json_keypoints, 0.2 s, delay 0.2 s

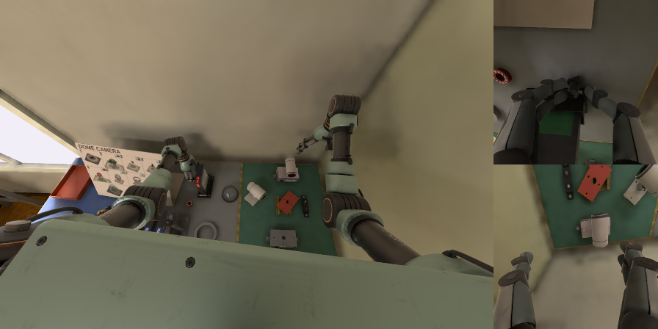R 573 -239 261, 0 0 -100, 0 100 0, 126, tips 0 -75 146, 12 74 147, -12 74 147. L 501 333 37, -12 -17 -98, 99 -6 -11, 26, tips 0 22 145, 12 -21 146, -12 -21 146. Base. Camera 123 9 839, 51 6 -86, 12 -99 0
{"right": {"points": [573.5, -239.0, 381.1, 573.3, -312.1, 261.2, 573.3, -166.0, 261.1], "thumb": [0.0, -74.9, 145.6], "index": [11.5, 73.6, 146.7], "middle": [-11.5, 73.6, 146.7]}, "left": {"points": [515.8, 354.3, 154.1, 524.0, 332.0, 34.3, 478.7, 334.9, 39.3], "thumb": [0.0, 21.9, 145.4], "index": [11.5, -20.8, 146.2], "middle": [-11.5, -20.8, 146.2]}, "base": [0.0, 0.0, 0.000]}

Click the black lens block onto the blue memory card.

{"right": {"points": [573.4, -239.1, 381.0, 573.1, -312.2, 261.1, 573.2, -166.1, 261.0]}, "left": {"points": [515.8, 353.6, 153.0, 520.8, 331.5, 33.6, 482.1, 333.9, 37.9], "thumb": [0.0, 17.4, 145.4], "index": [11.5, -17.3, 146.2], "middle": [-11.5, -17.3, 146.2]}, "base": [-0.1, 0.0, 0.000]}
